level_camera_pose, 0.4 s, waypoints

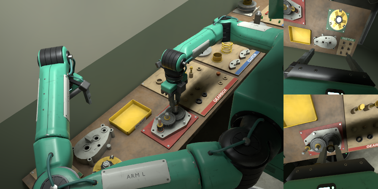R 58 778 799, 0 100 0, 69 0 73, 27. L -288 617 626, 0 100 1, -66 1 -75, 110. Base. Camera 880, -7 67 74, 99 10 0
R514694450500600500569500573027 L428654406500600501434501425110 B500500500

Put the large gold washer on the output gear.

R515704450500600500569500573015
